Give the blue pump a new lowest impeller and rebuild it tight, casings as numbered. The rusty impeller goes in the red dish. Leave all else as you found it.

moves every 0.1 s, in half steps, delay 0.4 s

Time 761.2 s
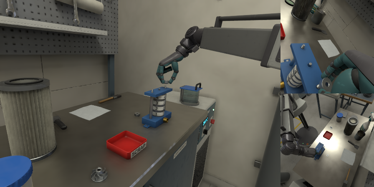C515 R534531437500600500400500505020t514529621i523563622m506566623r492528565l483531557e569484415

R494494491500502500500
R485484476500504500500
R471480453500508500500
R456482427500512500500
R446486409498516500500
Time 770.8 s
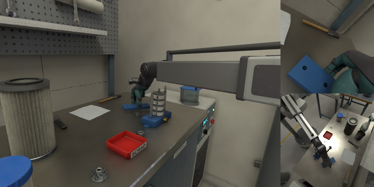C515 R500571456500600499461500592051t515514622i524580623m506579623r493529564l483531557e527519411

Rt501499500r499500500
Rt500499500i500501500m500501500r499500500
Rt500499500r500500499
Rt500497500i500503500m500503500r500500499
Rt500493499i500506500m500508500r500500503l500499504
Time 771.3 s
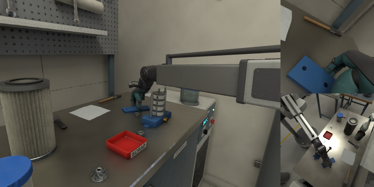C515 R500573456500600500460500592053t516513622i524581623m506581623r493529564l483531557e527520411

Rt499492499i500507500r499501507l499500505
Rt499496500m500505500r499501505l499501510
R500496500t499500500r500500503
R500478500t500502500r500501503l500501505
R500456500r500501503
R500448500r499501503l500501502
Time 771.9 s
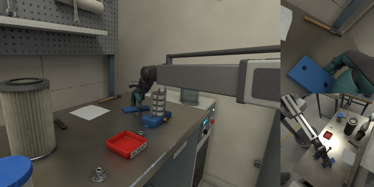C515 R500573456500600500460500592069t515505622i524588623m506589623r492529569l483531561e527520411

R500454500r499501503l500501502
R500474500r500501503l500501502
hold
hold
Rr500500501l501500502
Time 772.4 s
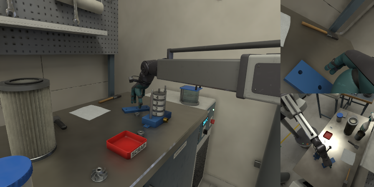C515 R500565456500600500460500592068t515506622i524589623m506589623r492530575l482532567e527512410

R500498500
Rt500498501i499502500m500495500
Rt500493501i496507498m499483497l500500501
Rt500488501i494511497m499459481
Rt500487499i493511496m500458473
Rt500490499i496508497m498470473
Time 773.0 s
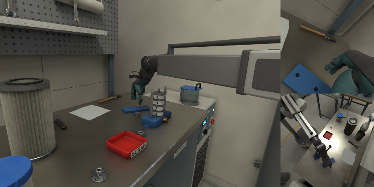C515 R500562456500600500460500592068t515506622i524590623m506588623r492531578l482533570e527510410

Rm500485481
Rm501493488
Ri499500500
R500496500500500502500t500502500i499498500
R508478491501506506500t500506500i499495501
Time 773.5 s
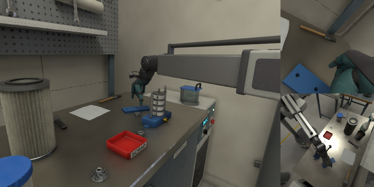C515 R500562456500600500460500592066t515491622i516603619m505540593r492531578l482532570e527510410

R518454483501516513500t500509500i500493502
R530428472500524520500t500511500i500492503
R536410465501530527500t500511500
R541402460500534531500t500505500i500495501
R544404456500536531500t500504500
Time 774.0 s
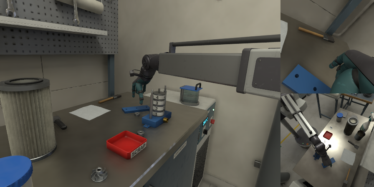C515 R502557454495600500465498594057t515496622i515599620m506536587r492531578l482532570e530507407

R551416449500536531500t500503500i500497501
R558432439499538533500i499500500
R566454428499536533500
R572478421500536531500i500497500
R571508423500536531500t501509500i501488502m500499499r500500498l501500499
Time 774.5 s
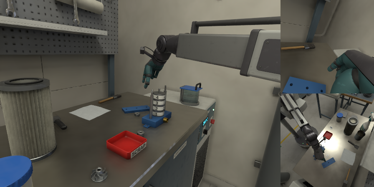C515 R512533443469595506497492600043t515506622i516591622m506536586r492531578l482532570e544490390

R563534433500536531500t500498500i501500500m500500501r500500499l500500501
R542550456501530527500t500498500i500499500m500500501l500500501
R521552478500522518500i499503500l500500501
R506534493498512508500
hold
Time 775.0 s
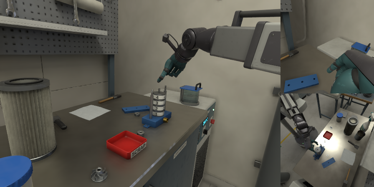C515 R530529423446581521533497595034t516511622i516585623m506536586r492531578l482532570e562493364

hold
R500500502500500500500
hold
hold
R490516508
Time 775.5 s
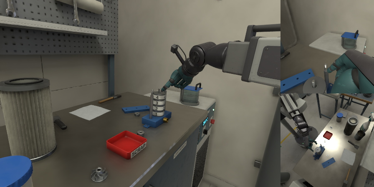C515 R532535420442577527542500591040t515507622i515588622m506536587r492531578l482532571e564500359

R481530514
R478536518
R478534518
R483528515
R485520511t500501500i500499500
R491512506t500505500i500495501
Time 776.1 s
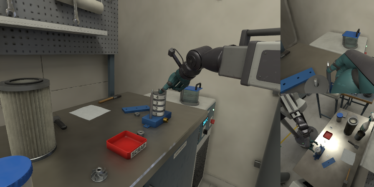C515 R530540423442576527542500591040t515507622i515588622m506536587r492531578l482532571e561504361

R495506503t500508500i500492501
Rt500510500i500490500
R500502502t500498500i500494500
Rt500502499m500500498r500500499l501500499
Rt500511498i501490500m500498496r500499496l501499497
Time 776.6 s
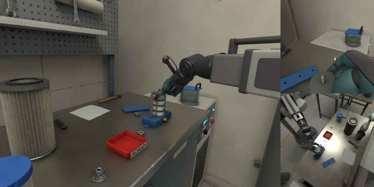C515 R526545425442576527542500591034t515510622i515584623m506536587r492531578l482532571e558508363

Rt500517498i501486500m500498496l502499496
Rm500498496r500499496l502499496
Rt501520497i502481498m500498496r500499496l502500496
Rm500498496r500499496l501499496
R498498502t501521496m501499496r500499496l501499496
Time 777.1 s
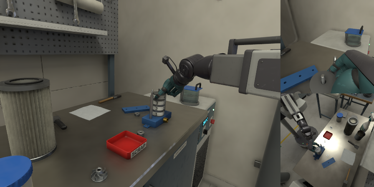C515 R526545425442576527542500591030t515512622i515579623m506535584r492531575l482531568e558508364

R498488502t501520496m501499496r500499496l501499496
R500476502m500499496r500499496
R500456502m500499496r500499496l500500498
R500440502m500499496r500499496l500501498
R500438500
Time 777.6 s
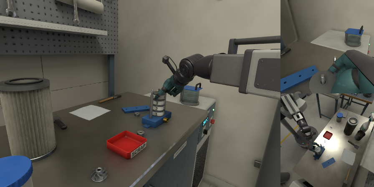C515 R526544425442577527542500591028t514513622i515578623m507532578r492529570l484530561e558507364

R500450500t503519497m500500497r500500497l500501499
R500470502
hold
Rt503520496i501482498m500501498r499501498l501500500
hold
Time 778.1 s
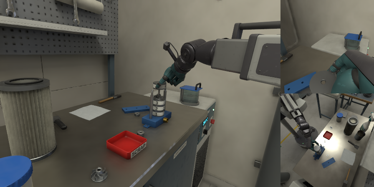C515 R526531425442577527542500591027t514513622i516578623m507531572r492528566l483531558e558496363

R496498499
R475498501500508500500
R451498502500516500500
R422500502500524500500
R403502502500532500500
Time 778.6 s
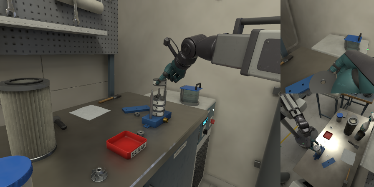C515 R526530425442577527542500591028t515513622i515578623m507532570r492529565l483531557e558495363

R397510503500534500500
R403524502500534500500
R420550502500538500500
R434572501500540500500
R451588500500538500500
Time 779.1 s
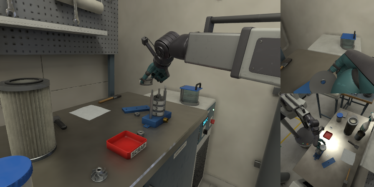C515 R506531426449577540562500578028t515513622i515578623m507532570r492529565l483531557e532496363

R463594500500536500500
R469596502500534500500
R471592500498532500500
R478576499498526500500
R485558501500518500500
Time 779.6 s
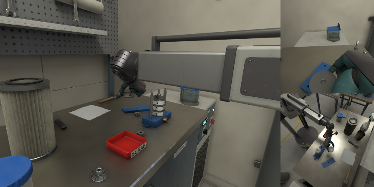C515 R490550426466576555585500552028t516513622i515578623m507532570r492529565l483531557e503512365

R494542501
R498530500
R502520500t501519496r500500498
R502510500498500500500t501514498i502486499
Rt500505500i500495500r500500499l501500500
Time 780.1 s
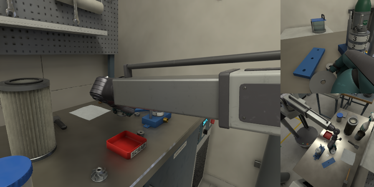C515 R485569427478576561594500534028t516513622i515578623m507532570r492529565l483531557e490529369

R500500500500498500500t500499500i500501500r500500501l500500501
R500500502l500500501
Rl500500501
Rt500499500i501500500r500500499l501500500
Rt500497500i500502500
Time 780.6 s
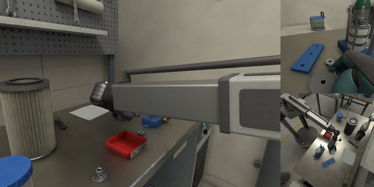C515 R485572427478576561594500534030t516511623i514580623m507532570r492529565l483531557e490532369

Rt499493499i500508499m500501505r500500503l500500502
Rt499495499m500502509r499501507l499501509
Rt499499500i500505500m500502509r499501505l499501507
Rm499503509r499500503l500500507
R500496500m499502508r500501503l500500505
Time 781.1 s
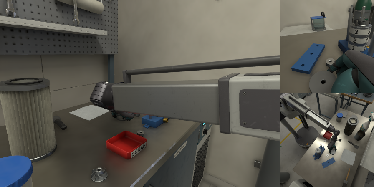C515 R485572427478576561594500535035t516508622i515584623m507532571r492529566l483531557e490532369

R502478500i500499500m499502507r500501503l500501505
R505454497498498502500m500501503r500501503l500502505
R517432485500490502500m500501502r500501503l501501502
R530420472500482500500m500500501l501501502
R538412465500476500500
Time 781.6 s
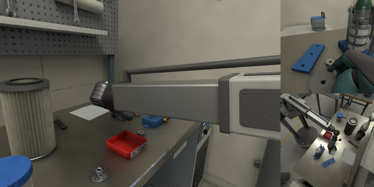C515 R485570427478576561594500535041t515507622i515589622m506536585r492530574l482531567e490530368

R542410464500474500500r500500501
R545410462500474500500l500500501
R549412463500474500500
R558420465500472500500
R571430466500470500500
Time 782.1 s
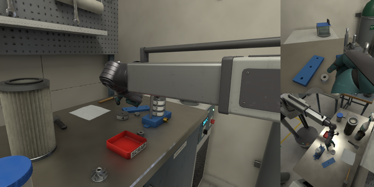C515 R493549419468577555587500550040t515507622i515588622m506536587r492531578l482532570e505511359

R586448471500472500500
R596470481502472500500
R598500498502472500500
R594526518500472500500
R575548544500470500500
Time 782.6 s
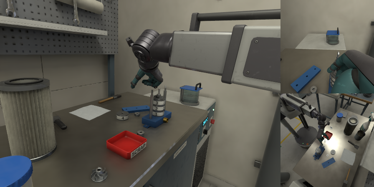C515 R510529409455577545571500571040t515507622i515588622m506536587r492531578l482532570e532494347

R551560560500470500500
R529556557500476500500
R513542544500484500500
R503524523
hold
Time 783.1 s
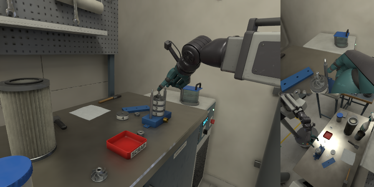C515 R531536415444576532549500587040t515507622i515588622m506536587r492531578l482532570e560501352

hold
hold
R488514508
R480528516
R476536517
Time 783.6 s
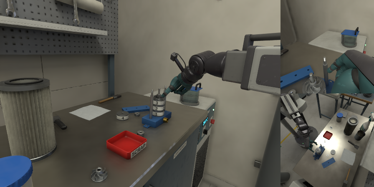C515 R533542420442576528543500590040t515507622i515588622m506536587r492531578l482532570e564505358

R478534516
R481528514
R485522511i500492501
R492512507t500504500i500488501
R497506504t500507500i500491501
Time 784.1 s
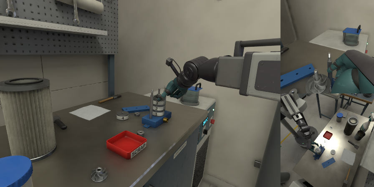C515 R528548423442576528543500590040t515507622i515588622m506536587r492531578l482532570e560510362

Rt500510500i500499500
R498502502t500503500i500504500
Rt501503499i501495500m500500499r500500498l501500499
Rt501508499i501486500m500498496r500499496l501499496
Rt501514498i501481499l502499496
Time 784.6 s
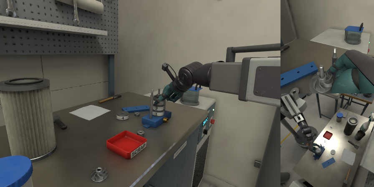C515 R526552425442576528543500590033t515511623i515580623m506536587r492531578l482532570e558513363

Ri501484499m500498496r500499496l502499496
Rt501518497i502482498m501498496r500499496l502500496
Ri502484498m501498496r500499496l501499496
R498498502m500499496r500499496l501499496
R498488502m500499496r500499496l500499496
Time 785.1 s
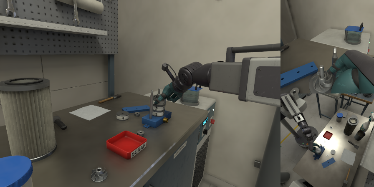C515 R526552425442576528543500590030t515511622i515577623m506534583r492530575l483531566e558513363

R500476502i502483498m500499496r500499496
R500456502i502482498m500499496r500499496
R500438500500498500500t503516497m500499496r500499496l500501498
R500432500
R500434502m500500497r500500497
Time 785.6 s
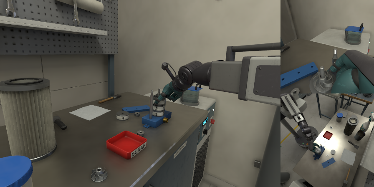C515 R526549425442576528543500590028t514513622i515578623m507532576r492529569l484530560e558511363

R498442502
R500452500
R500472500m500501498r500501498l501500500
hold
hold
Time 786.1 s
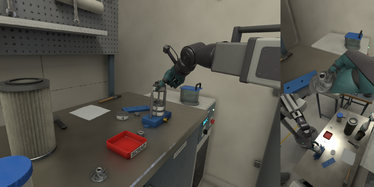C515 R526533425442577527542500591027t515512622i515578623m507532572r492528566l483531557e558498363

hold
R479494494
R457490483
R434486472498500502500
R419484467
R410492463
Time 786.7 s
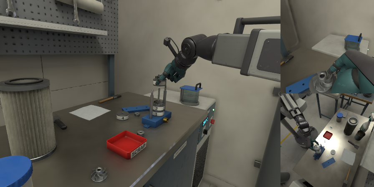C515 R526530425442577527542500591028t515512622i515578623m507532570r493529565l484531557e557495363

R408506462500500502500
R413528466497500504500
R425548470
R438566475498500502500
R451580480
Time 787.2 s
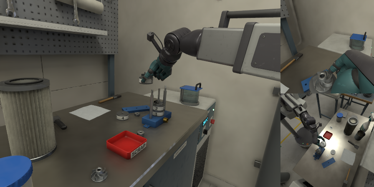C515 R506527416441576527542501591028t515512622i515578623m507532570r493529565l484531557e539493356

R459588483500500502500
R464592486497500504500
R468592487
R470586488
R476570489
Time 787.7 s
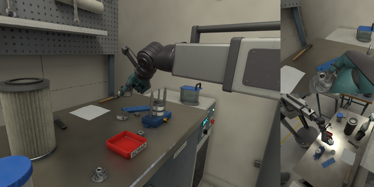C515 R488544409440576526543503590028t515512622i515578623m507532570r493529565l484531557e526508352

R485554495
R492540498
R498530500
R502520500
R502510500t502513498i501487499
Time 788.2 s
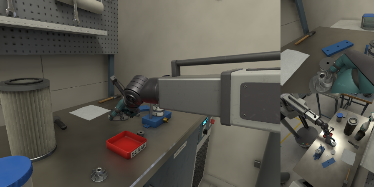C515 R480566405439575525542505590028t515512622i515578623m507532570r493529565l484531557e519526350

Rt500504500i500496500r500500499
R500502502500498502500t500499500i500501500r500500501
Rr499500500
Rt501500500i500501500r500500499
Rt500499500r500500499
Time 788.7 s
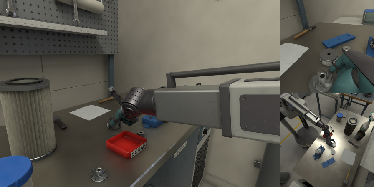C515 R479572405439575525542505590028t515512622i515578623m507532570r493529565l484531557e519530350

Rt500497500i500503500
Rt501494499i500508499m500500505r500500503l500500502
Rm500501510r499501505l499500508
Rt500499500m500502511r499501505l499500507
Rm499503510l499502509
R500496500t500502500m499503507r500501503
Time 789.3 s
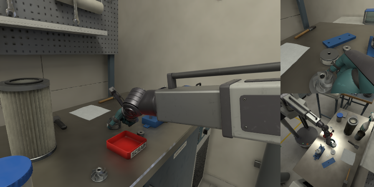C515 R479572405438574524541505591034t514509623i515582623m507532570r493529565l484531557e519530350

R500478500m500502505r500501503l500501506
R500456500m500501503r500501503
R500432502r499501503l500501503
R500416502500500498500r499501503
R500404502
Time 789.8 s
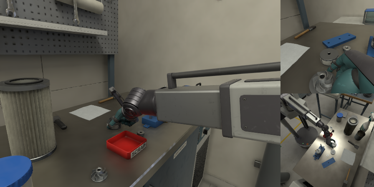C515 R479572405438575524542505591041t515506622i515588622m506536584r492530573l482532567e519529350

R502400500
R507398504
R519402508500500498500
R540414513
R561430519502500498500
